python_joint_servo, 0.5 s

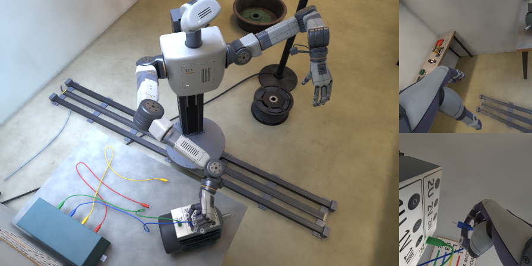R joints 107 9 -123 59 -140 72 -149, 801 -206 271, 30 -88 -37, 95 28 11, 2, tips 18 34 106, 18 57 108, 7 45 63, -10 43 56, -22 42 51. L joints 13 109 20 111 105 -79 27, 429 401 387, 0 0 -100, -100 0 0, 96, tips 15 12 123, 21 -106 124, 4 -106 125, -13 -107 122, -28 -104 102. Torso joints 632. Base. Camera 1047 -225 1289, -51 13 -85, 25 97 -1
right.servo_j([1.865, 0.159, -2.138, 1.036, -2.451, 1.254, -2.604])
right.gripper.move(0.002)
right.move_thumb(0.018, 0.034, 0.106)
right.move_index(0.018, 0.057, 0.108)
right.move_middle(0.007, 0.045, 0.063)
right.move_ring(-0.010, 0.043, 0.056)
right.move_little(-0.022, 0.042, 0.051)
left.servo_j([0.228, 1.907, 0.355, 1.945, 1.829, -1.385, 0.477])
left.gripper.move(0.096)
left.move_thumb(0.015, 0.012, 0.123)
left.move_index(0.021, -0.106, 0.124)
left.move_middle(0.004, -0.106, 0.125)
left.move_ring(-0.013, -0.107, 0.122)
left.move_little(-0.028, -0.104, 0.102)
torso.move(0.632)
base.move(0.000, 0.000, 0.000)

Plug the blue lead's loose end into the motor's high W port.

right.servo_j([1.817, 0.143, -2.162, 1.024, -2.474, 1.252, -2.569])
right.gripper.move(0.000)
right.move_thumb(0.018, 0.041, 0.102)
right.move_index(0.020, 0.050, 0.104)
right.move_ring(-0.011, 0.043, 0.056)
left.servo_j([0.229, 1.906, 0.355, 1.946, 1.829, -1.386, 0.478])
